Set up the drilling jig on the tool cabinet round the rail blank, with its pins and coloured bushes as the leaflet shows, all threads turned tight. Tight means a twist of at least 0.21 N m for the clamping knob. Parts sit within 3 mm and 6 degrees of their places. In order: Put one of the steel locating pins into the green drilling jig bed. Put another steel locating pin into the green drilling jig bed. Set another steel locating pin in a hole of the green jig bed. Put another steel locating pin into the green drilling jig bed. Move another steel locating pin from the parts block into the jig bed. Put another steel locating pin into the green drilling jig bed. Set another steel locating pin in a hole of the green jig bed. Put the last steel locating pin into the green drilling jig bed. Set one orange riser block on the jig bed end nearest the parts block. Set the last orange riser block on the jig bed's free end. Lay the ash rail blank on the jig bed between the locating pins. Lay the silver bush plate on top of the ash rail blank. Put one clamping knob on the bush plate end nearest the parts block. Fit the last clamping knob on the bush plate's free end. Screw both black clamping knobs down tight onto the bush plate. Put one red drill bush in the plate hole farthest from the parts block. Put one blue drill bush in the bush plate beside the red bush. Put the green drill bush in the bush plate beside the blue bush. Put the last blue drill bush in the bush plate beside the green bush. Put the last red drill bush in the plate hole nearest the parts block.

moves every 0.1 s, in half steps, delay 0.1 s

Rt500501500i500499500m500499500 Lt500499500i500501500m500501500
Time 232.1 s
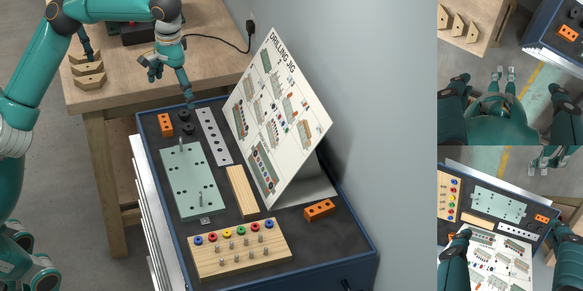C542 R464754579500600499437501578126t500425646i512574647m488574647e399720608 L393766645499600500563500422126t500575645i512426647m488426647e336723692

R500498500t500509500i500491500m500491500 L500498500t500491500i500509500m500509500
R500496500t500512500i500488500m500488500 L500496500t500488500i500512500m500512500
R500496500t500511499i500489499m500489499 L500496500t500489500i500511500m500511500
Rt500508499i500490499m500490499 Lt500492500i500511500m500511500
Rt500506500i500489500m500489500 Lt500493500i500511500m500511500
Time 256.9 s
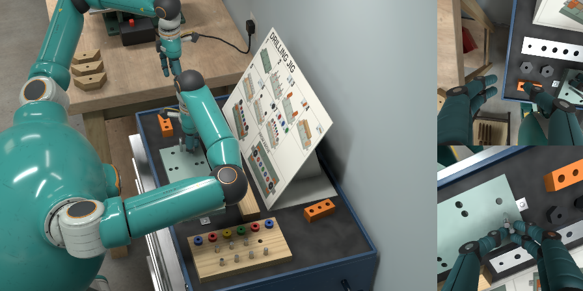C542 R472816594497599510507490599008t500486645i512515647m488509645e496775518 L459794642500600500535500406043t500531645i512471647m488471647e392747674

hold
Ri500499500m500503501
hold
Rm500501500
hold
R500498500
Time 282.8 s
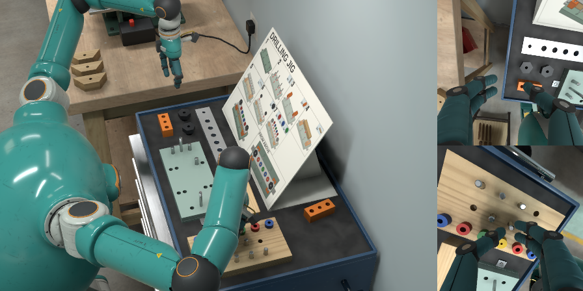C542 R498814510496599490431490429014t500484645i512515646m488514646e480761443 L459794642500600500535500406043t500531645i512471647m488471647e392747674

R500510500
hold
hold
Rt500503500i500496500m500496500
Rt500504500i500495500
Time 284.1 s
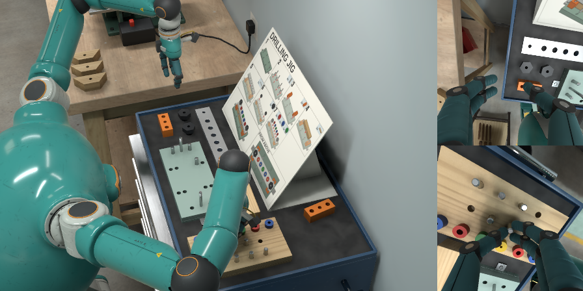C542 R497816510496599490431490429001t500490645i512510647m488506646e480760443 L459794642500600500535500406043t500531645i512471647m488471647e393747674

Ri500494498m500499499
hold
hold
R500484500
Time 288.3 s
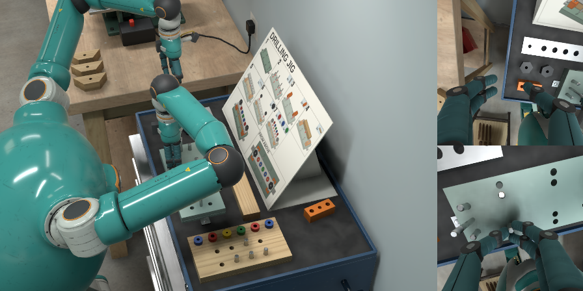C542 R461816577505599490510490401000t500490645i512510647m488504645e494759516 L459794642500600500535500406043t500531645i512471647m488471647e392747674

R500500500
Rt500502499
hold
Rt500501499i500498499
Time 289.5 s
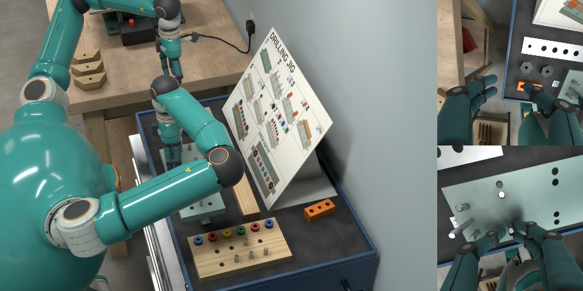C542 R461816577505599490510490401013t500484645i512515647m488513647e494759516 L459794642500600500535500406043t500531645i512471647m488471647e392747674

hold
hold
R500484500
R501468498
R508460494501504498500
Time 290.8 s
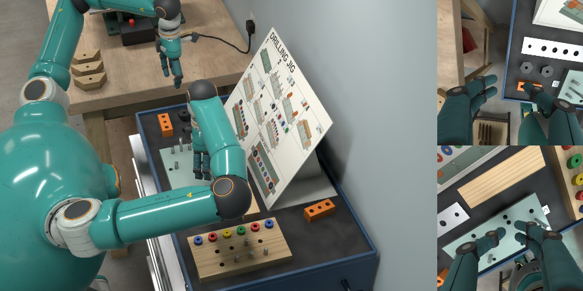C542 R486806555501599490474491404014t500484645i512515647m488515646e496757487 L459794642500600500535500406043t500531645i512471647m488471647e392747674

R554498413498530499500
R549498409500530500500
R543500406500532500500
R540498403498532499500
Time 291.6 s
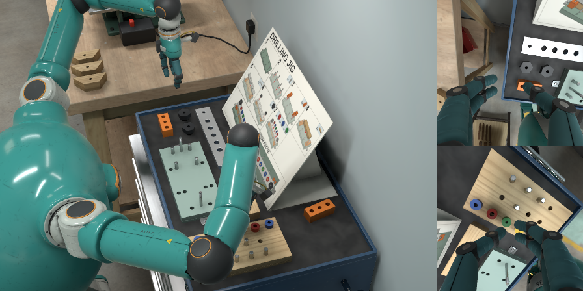C542 R505806516496599491435490425014t500484645i512515647m488515646e485759450 L459794642500600500535500406043t500531645i512471647m488471647e392747674

R510518476498510499500
R504516493
R501508496501502498500
R501504498
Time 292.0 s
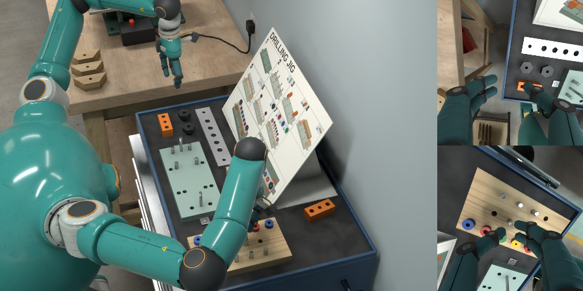C542 R506809512496599490431490428014t500484645i512515647m488515646e483760448 L459794642500600500535500407043t500531645i512471647m488471647e392747674

hold
hold
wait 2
R500506500
R498516501
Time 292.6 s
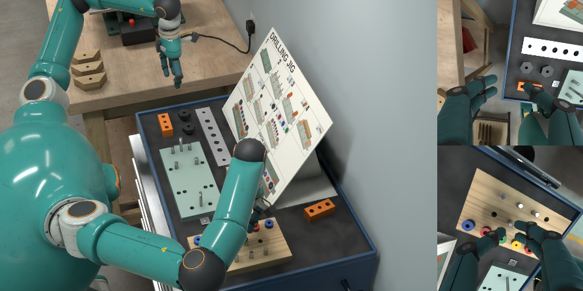C542 R506810512496599491431491428014t500484645i512515647m488515646e483760447 L459794642500600500535500406043t500531645i512471647m488471647e392747674

R498522501
R500522500e499500502
R500518500
R500516500
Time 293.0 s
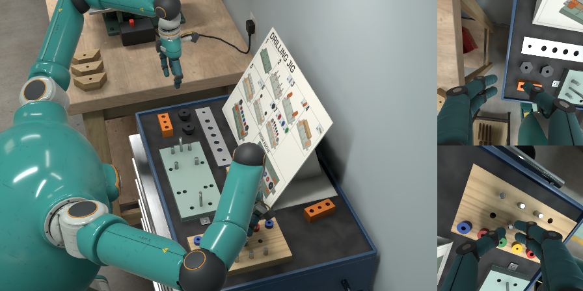C542 R506813512496599490431490428014t500484645i512515647m488515646e483761447 L459794642500600500535500406043t500531645i512471647m488471647e393747674

hold
hold
hold
Rt500505500i500494500m500496500
hold
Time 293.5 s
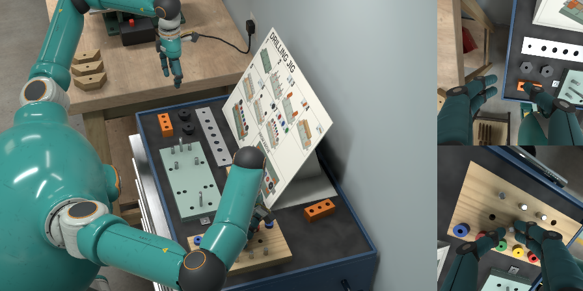C542 R506815512496599491431491428014t500484645i512515647m488515646e483761447 L459794642500600500535500406043t500531645i512471647m488471647e393747674

Rt500505500i500494500m500495500
Rt500505500i500494500m500495500
Rt500500499i500499499m500495500
Rt500499500m500495500
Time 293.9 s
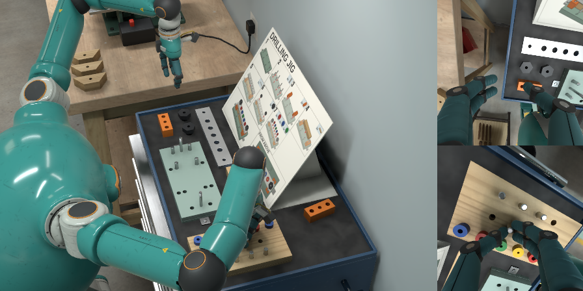C542 R506815512496599491431491428004t500489646i512510648m488510647e483761447 L459794642500600500535500406043t500531645i512471647m488471647e393747674

Rt500502499i500496499m500500499
Rt500506498i500494498m500499499
Rt500508497i500493498m500498498
Rm500498499
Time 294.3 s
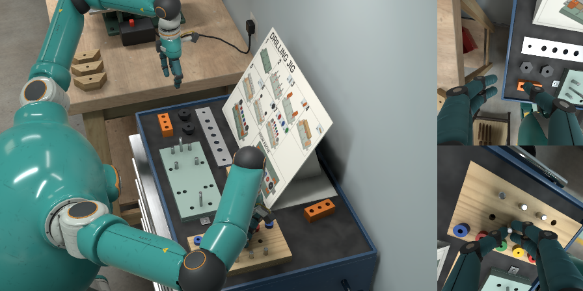C542 R506816512496599491431491428002t500489646i512510647m488507646e483761447 L459794642500600500535500406043t500531645i512471647m488471647e393747674

hold
Rt500505498i500492497
hold
hold
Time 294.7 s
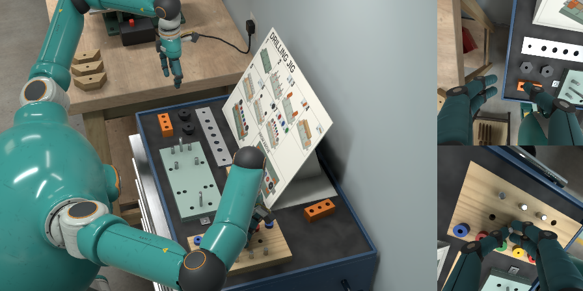C542 R506816512496599491431491428000t500491645i512510648m488505645e483761447 L459794642500600500535500406043t500531645i512471647m488471647e393747674

R500486500
R500470500
R497458503500498500500
R493458513499496502500
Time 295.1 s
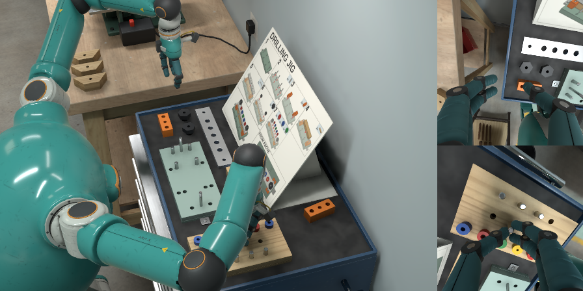C542 R506812512496599491431491428000t500491645i512510648m488505645e483760447 L459794642500600500535500406043t500531645i512471647m488471647e393747674

R482466539499488502500
R467476564500480500500
R456488581500476500500
R452494589500474500500e534488575
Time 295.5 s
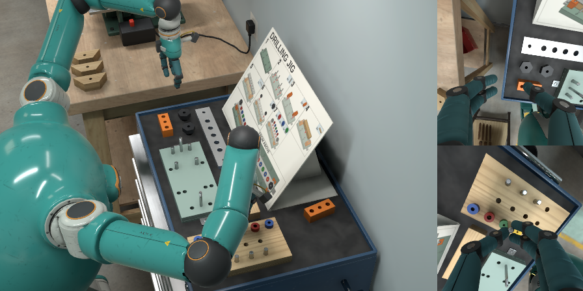C542 R502805520497599490437490423000t500491645i512510648m488505645e486758453 L459794642500600500535500406043t500531645i512471647m488471647e393747674

R451496593500472500500e532486583
R451494593500472500500
R451498593500474500500
R451498591502474501500
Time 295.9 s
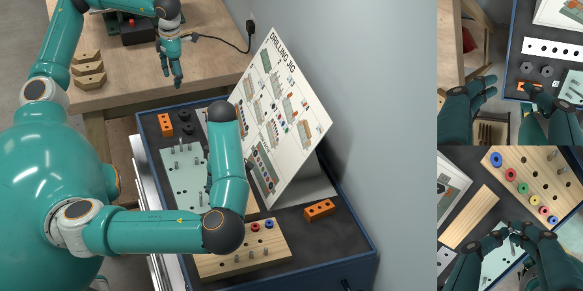C542 R490804542499599489456490411000t500491645i512510648m488505645e495755476 L459794642500600500535500406043t500531645i512471647m488471647e393747674

R455508583502474501500
R463520571500478500500
R478526544500486500500
R492526516502492501500
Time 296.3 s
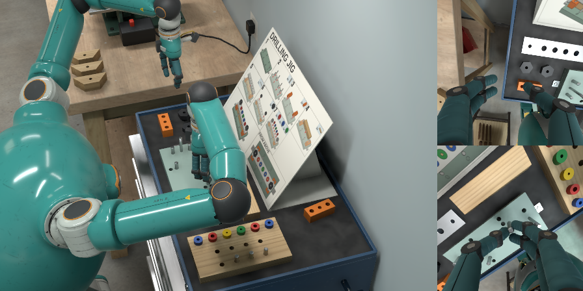C542 R482806557501599489471490405000t500491645i512510648m488505645e496756490 L459794642500600500535500406043t500531645i512471647m488471647e392747674

R499520502502496501500
R498512499
hold
hold
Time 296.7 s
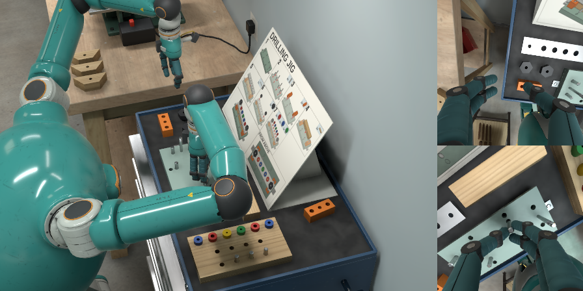C542 R481810559501599490475490404000t500491645i512510648m488505645e497758493 L459794642500600500535500406043t500531645i512471647m488471647e392747674

hold
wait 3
R502500501
R504504501
R504508501
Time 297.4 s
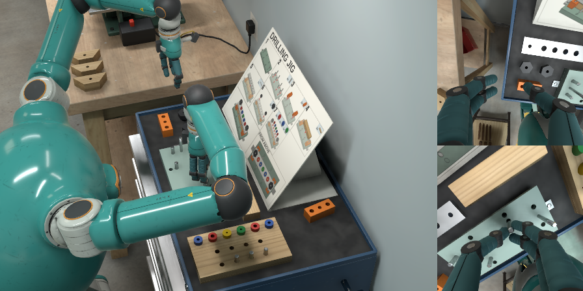C542 R481810560501599490475490404000t500491645i512510648m488505645e497759493 L459794642500600500535500406043t500531645i512471647m488471647e392747674

R502510501
R500510500
R500510500
R500510500
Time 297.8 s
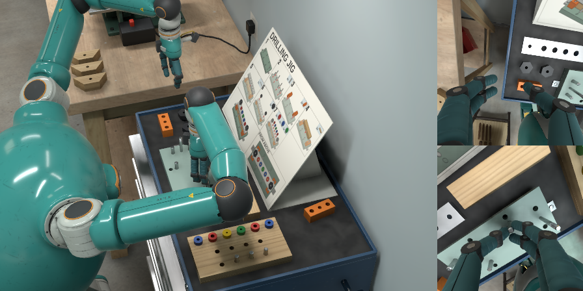C542 R481812560501599490475490404000t500491645i512510648m488505645e498760493 L459794642500600500535500406043t500531645i512471647m488471647e392747674

R500510500t500504499
R500510500e500500500
R500512500e500500500
R500510500
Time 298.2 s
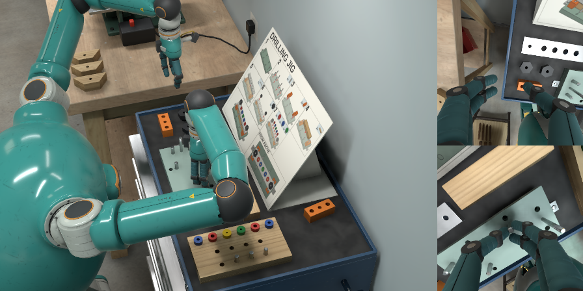C542 R481814560501599490475490404000t500491646i512510648m488505645e498760493 L459794642500600500535500406043t500531645i512471647m488471647e393747674

hold
hold
hold
Rt500502499i500496498
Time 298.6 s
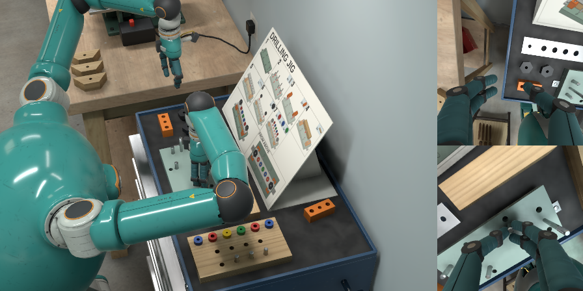C542 R481815560501599490475490404000t500491646i512510648m488505645e498761493 L459794642500600500535500406043t500531645i512471647m488471647e392747674

Rt500501500i500499500
Rt500498500i500502500m500502500
Rt500497500i500503500m500503500
Rt500496499i500504499m500505500
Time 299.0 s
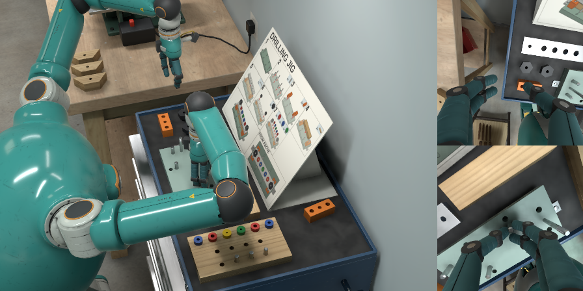C542 R481815560501599490475490404002t500489646i512512648m488506645e498761493 L459794642500600500535500406043t500531645i512471647m488471647e392747674

Rt500495500i500505500m500506501
Ri500503499m500506501
Ri500501499m500505501
Rm500503501
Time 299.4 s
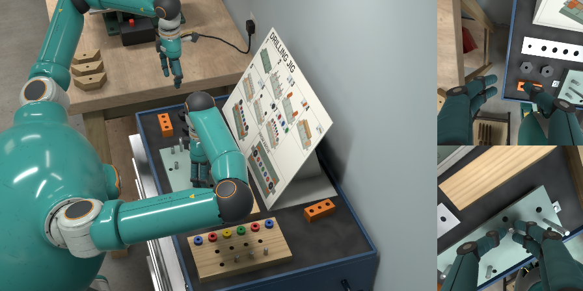C542 R481815560501599490475490404012t500485646i512516647m488511645e498761493 L459794642500600500535500406043t500531645i512471647m488471647e392747674

Rm500502501
hold
hold
hold
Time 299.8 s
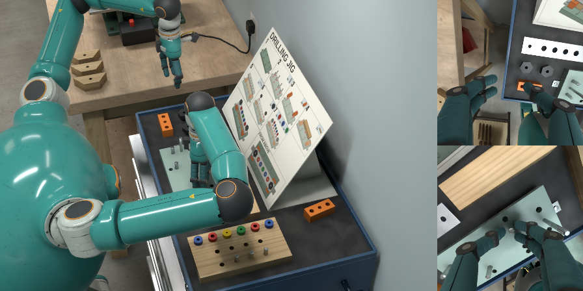C542 R481815560501599490475490404014t500484646i512515646m488514647e498761493 L459794642500600500535500406043t500531645i512471647m488471647e392747674

hold
hold
hold
R500486500
R500468500
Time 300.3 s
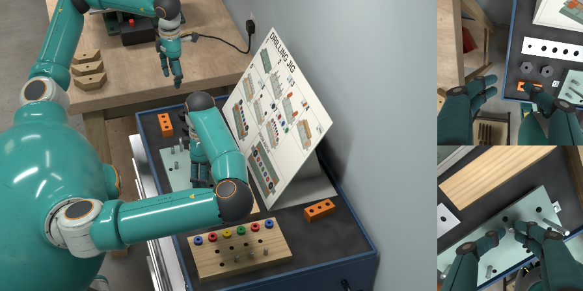C542 R481814560501599490475490404014t500484646i512515646m488515647e498760493 L459794642500600500535500406043t500531645i512471647m488471647e393747674

R501452498500504500500
R503446490500508500500
R512452464500512500500
R521466437500518500500
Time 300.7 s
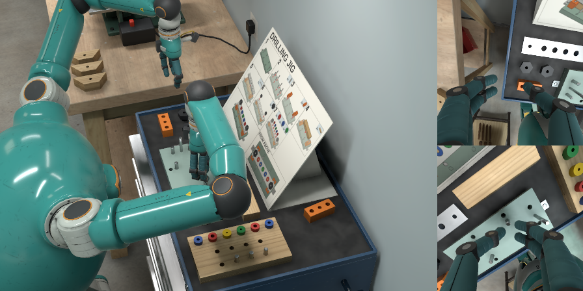C542 R482805558501599490471490405014t500484646i512515646m488515647e497756492 L459794642500600500535500406043t500531645i512471647m488471647e392747674

R526486416500520500500
R529500406500520500500e482502404
R529506404499522502500e474502402
R529508406498522501500
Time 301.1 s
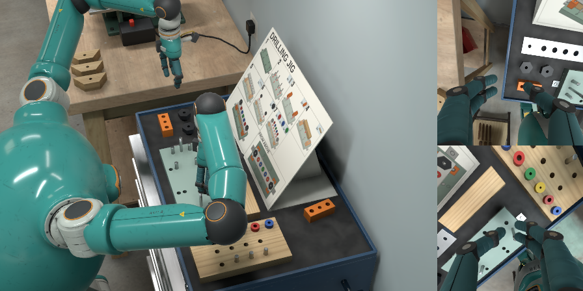C542 R487802540499600490457491410014t500484646i512516646m488515647e494755474 L459794642500600500535500406043t500531645i512471647m488471647e392747674

R529508406498522499500
R531508407500522500500
R531506405500522500500
R529506406498520499500
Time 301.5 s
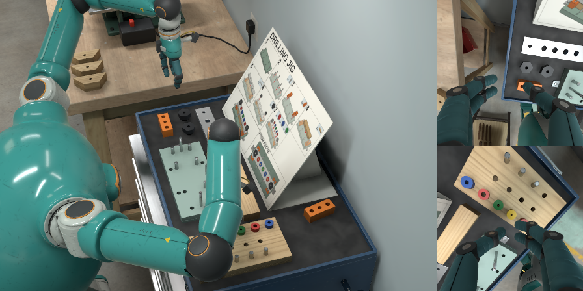C542 R495804517497600491441491420014t500484646i512516646m488515647e483757449 L459794642500600500535500406043t500531645i512471647m488471647e392747674

R527512414498520499500
R524518426498518499500
R517520451500512500500
R508518477500506500500
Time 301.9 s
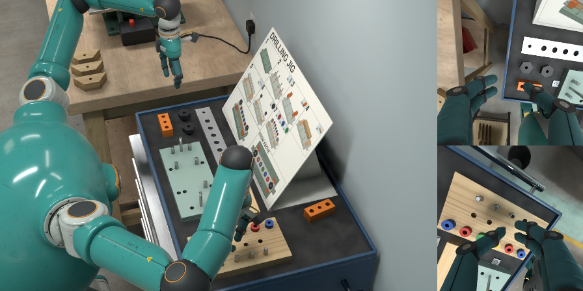C542 R500807502496599490432490427014t500484646i512516646m488515647e476758439 L459794642500600500535500406043t500531645i512471647m488471647e392747674

R502514492
R501508498498502499500
hold
hold
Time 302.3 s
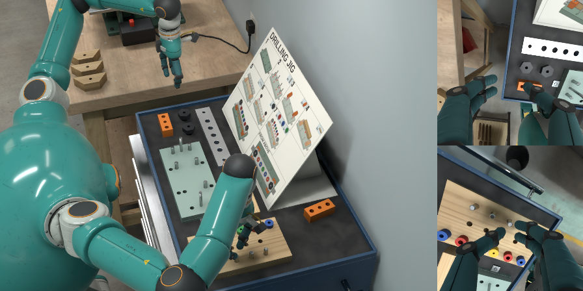C542 R500809500496599490430490429014t500484646i512516646m488515647e474759437 L459794642500600500535500406043t500531645i512471647m488471647e392747674

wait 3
R500508500
R500518500
R500522500
R500520500
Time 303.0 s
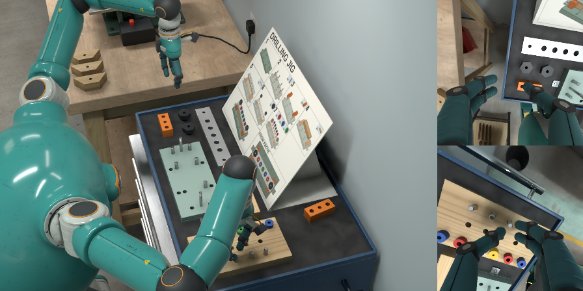C542 R500811500496599490430490429014t500484646i512516646m488515647e474759437 L459794642500600500535500406043t500531645i512471647m488471647e392747674

R500518500
R500516500
R500510500
R500504500
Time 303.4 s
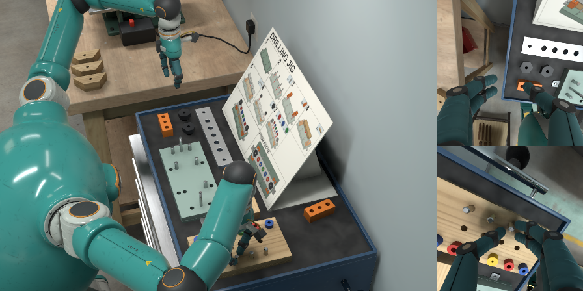C542 R500815500496599490430490429014t500484646i512516646m488515647e474760436 L459794642500600500535500406043t500531645i512471647m488471647e392747674

Rt500504500i500496500m500496500
Rt500505500m500495500
R500502500500500500500t500505500i500495500m500495500
Rt500505500i500495500m500495500
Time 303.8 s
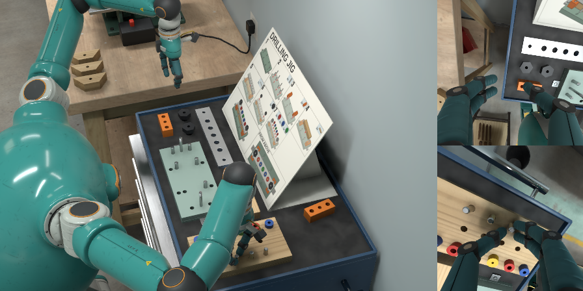C542 R500816500496599490430490429008t500487645i512513646m488512647e474760436 L459794642500600500535500406043t500531645i512471647m488471647e392747674

Rt500505500i500495500m500495500
Rt500499500i500501500m500495500
Rt500502499i500497499m500499499
Rt500505497i500494497m500498498
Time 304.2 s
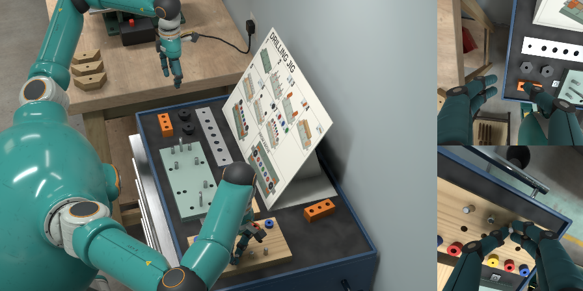C542 R500816500496599490430490429002t500490646i512512647m488506647e474760436 L459794642500600500535500406043t500531645i512471647m488471647e392747674

Rt500505498
Rt500505498m500498499
hold
hold
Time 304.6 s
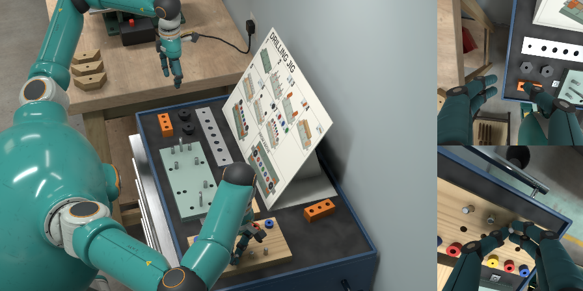C542 R500816500496599490430490429000t500491645i512511647m488505645e474760436 L459794642500600500535500406043t500531645i512471647m488471647e392747674

R500484500i500494498
R498468499
R497458503500496500500
R491458512500492500500e502482509
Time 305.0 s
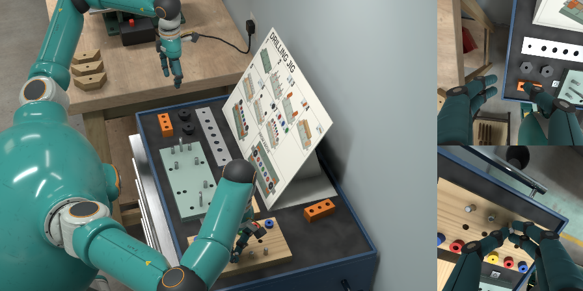C542 R500811500496599490431490429000t500491645i512511647m488504645e474759437 L459794642500600500535500406043t500531645i512471647m488471647e392747674

R472468534500482500500e513484520
R454480558500472500500
R444492572500466500500
R440500577500464500500
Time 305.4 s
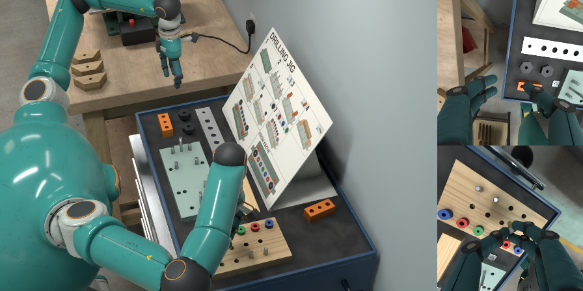C542 R493805509498599490443490418000t500492645i512511647m488504645e479757444 L459794642500600500535500406043t500531645i512471647m488471647e392747674

R442502580500464500500
R443500582499462502500e546488576
R445500583501462502500
R449500586502464501500
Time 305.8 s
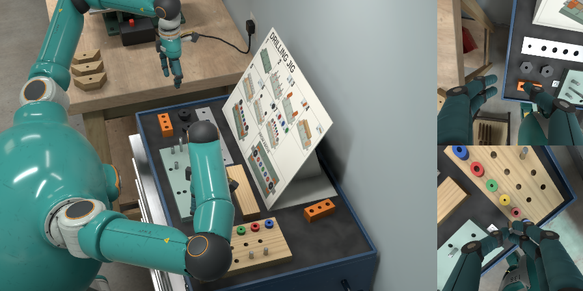C542 R480805526501599489468490406000t500492645i512511647m488504645e489755461 L459794642500600500535500406043t500531645i512471647m488471647e392747674

R454502587500464500500
R460502589500464500500
R465504588502466501500
R469510579501468502500
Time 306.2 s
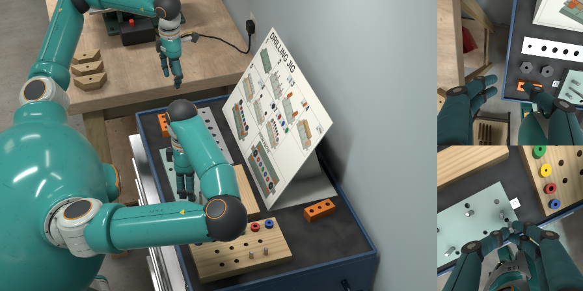C542 R472806543503599489491490401000t500492645i512511647m488504645e495754479 L459794642500600500535500406043t500531645i512471647m488471647e392747674

R481516551500476500500e507506560
R490520522500488500500e504506526
R498516508502496501500e500502506
R499510504502498501500e499500502
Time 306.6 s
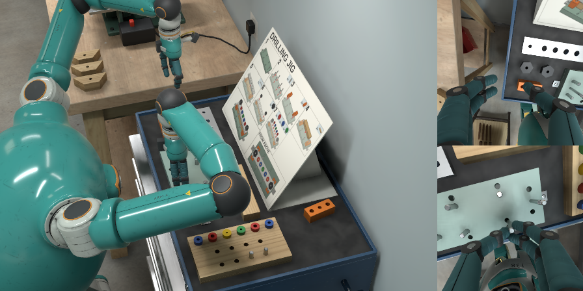C542 R467809555505599490509489401000t500492645i512511647m488504645e496756493 L459794642500600500535500406043t500531645i512471647m488471647e392747674

Re502506501
hold
hold
hold
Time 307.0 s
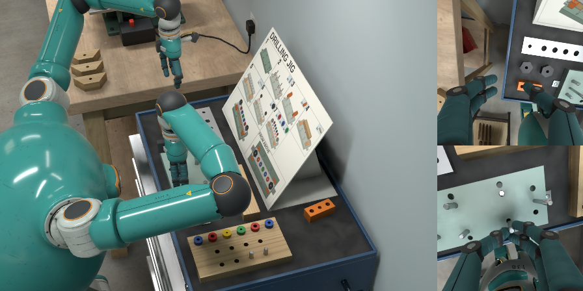C542 R467810555504599490509490401000t500492645i512511647m488504645e497756493 L459794642500600500535500406043t500531645i512471647m488471647e393747674

hold
hold
R502504501
R503508503
R503510503500498500500t500503499i500493497
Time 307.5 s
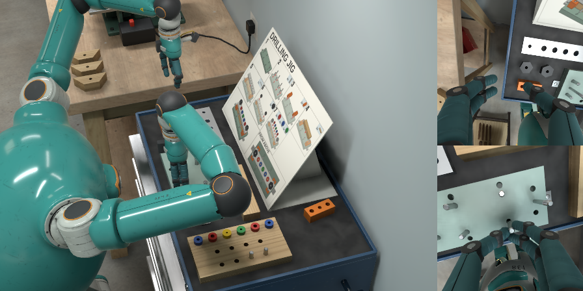C542 R467811555504599490509490401000t500492645i512511647m488504645e497757493 L459794642500600500535500406043t500531645i512471647m488471647e393747674

R501510502
R500510500
R500510500
R500510500
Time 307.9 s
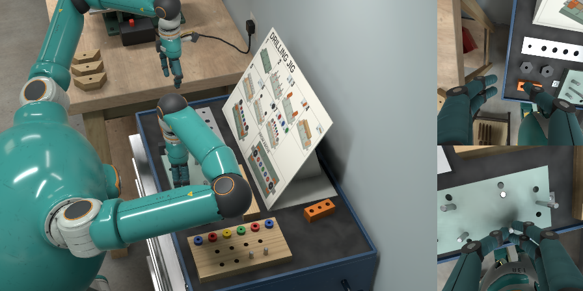C542 R467813556505599491510490401000t500491645i512511646m488504645e497758493 L459794642500600500535500406043t500531645i512471647m488471647e393747674

R500512500
R500512500
R500510500
hold
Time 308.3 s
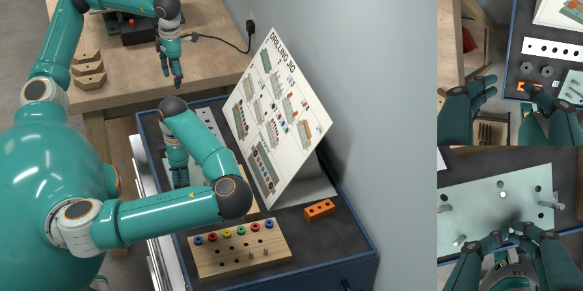C542 R467815556505599490510490401000t500491645i512511646m488504645e497759494 L459794642500600500535500406043t500531645i512471647m488471647e393747674

hold
hold
Rt500502499i500497499
Rt500501500i500499500
Rt500498500i500502500m500502500
